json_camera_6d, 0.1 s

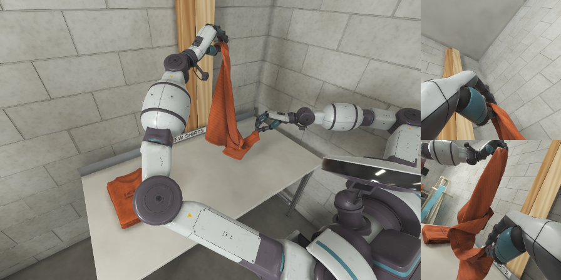R 282 -64 1116, -64 59 50, -74 -65 -17, 0, tips 23 54 151, 31 70 154, 6 66 153. L 49 -397 789, 58 -26 77, -18 88 43, 0, tips 25 -49 152, 31 -69 155, 6 -65 153. Base. Camera 1004, 2 -79 -61
{"right": {"position": [0.282, -0.064, 1.116], "rotation": [-0.223, 0.478, -0.850, -0.736, -0.654, -0.175], "gripper": 0.000, "thumb": [0.023, 0.054, 0.151], "index": [0.031, 0.070, 0.154], "middle": [0.006, 0.066, 0.153]}, "left": {"position": [0.049, -0.397, 0.789], "rotation": [0.793, 0.390, -0.467, -0.178, 0.883, 0.435], "gripper": 0.000, "thumb": [0.025, -0.049, 0.152], "index": [0.031, -0.069, 0.155], "middle": [0.006, -0.065, 0.153]}, "base": [0.000, 0.000, 0.000]}

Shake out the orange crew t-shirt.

{"right": {"position": [0.273, -0.032, 1.134], "rotation": [-0.205, 0.487, -0.849, -0.735, -0.649, -0.195], "gripper": 0.000, "thumb": [0.024, 0.070, 0.144], "index": [0.029, 0.056, 0.149], "middle": [0.007, 0.062, 0.151]}, "left": {"position": [0.049, -0.397, 0.789], "rotation": [0.793, 0.390, -0.468, -0.178, 0.883, 0.435], "gripper": 0.000, "thumb": [0.024, -0.070, 0.144], "index": [0.029, -0.052, 0.148], "middle": [0.006, -0.061, 0.150]}, "base": [0.000, 0.000, 0.000]}
